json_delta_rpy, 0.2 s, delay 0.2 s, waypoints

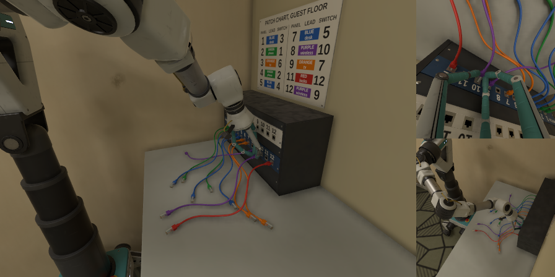R 702 -117 921, 40 17 -90, -11 98 13, 6, tips 0 -20 199, 6 1 200, -2 1 199. Base. Camera 395 -685 1262, 22 89 -40, 96 -27 -6

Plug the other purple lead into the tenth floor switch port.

{"arm": {"position": {"x": 8.8, "y": 1.7, "z": 6.0}, "rotation": {"roll": -0.6, "pitch": -2.3, "yaw": -4.3}, "grip": 0.09, "thumb": {"thumb_x": 0.0, "thumb_y": 11.7, "thumb_z": -3.3}, "index": {"index_x": -20.9, "index_y": -9.8, "index_z": -9.5}, "middle": {"middle_x": 16.3, "middle_y": -8.8, "middle_z": -7.8}}, "base": {"forward": 0.1, "left": 0.6, "turn_left": 0.0}}
